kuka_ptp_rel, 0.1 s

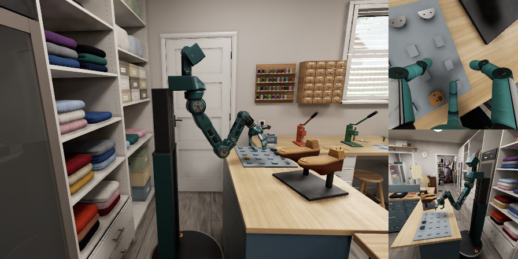R joints -18 24 129 -3 -109 146, 496 71 1028, 26 -32 -91, -76 -65 2, 69, tips 0 -56 152, 40 23 152, -23 13 152. Torso joints 685. Base. Camera 161 -1211 1433, -7 98 -21, 100 7 -2

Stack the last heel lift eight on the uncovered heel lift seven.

PTP_REL {A1 -4.56, A2 -0.95, A3 -0.91, A4 -6.77, A5 -0.24, A6 2.23}
GRIP(68.4)
